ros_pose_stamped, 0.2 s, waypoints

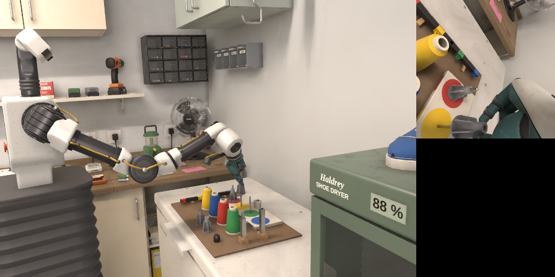R 674 -289 120, 39 -12 -91, 30 96 0, 4, tips 15 32 125, 16 58 125, 6 45 63, -10 43 56, -22 42 51. Base. Camera -88 -1364 545, 49 85 -19, 86 -51 -4
pose: {position: {x: 0.6738, y: -0.2887, z: 0.1198}, orientation: {x: 0.146, y: 0.967, z: -0.031, w: 0.208}}
gripper: {position: 0.0039}
thumb: {thumb_x: 0.0150, thumb_y: 0.0324, thumb_z: 0.1245}
index: {index_x: 0.0158, index_y: 0.0576, index_z: 0.1254}
middle: {middle_x: 0.0062, middle_y: 0.0451, middle_z: 0.0627}
ring: {ring_x: -0.0101, ring_y: 0.0431, ring_z: 0.0556}
little: {little_x: -0.0219, little_y: 0.0416, little_z: 0.0509}
base: {forward: 0.0000, left: 0.0000, turn_left: 0.000}

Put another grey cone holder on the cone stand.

pose: {position: {x: 0.6740, y: -0.2887, z: 0.0979}, orientation: {x: 0.146, y: 0.966, z: -0.030, w: 0.209}}
gripper: {position: 0.0000}
thumb: {thumb_x: 0.0159, thumb_y: 0.0419, thumb_z: 0.1215}
index: {index_x: 0.0175, index_y: 0.0491, index_z: 0.1221}
middle: {middle_x: 0.0061, middle_y: 0.0450, middle_z: 0.0625}
ring: {ring_x: -0.0102, ring_y: 0.0434, ring_z: 0.0553}
little: {little_x: -0.0213, little_y: 0.0410, little_z: 0.0511}
base: {forward: -0.0001, left: -0.0001, turn_left: 0.000}
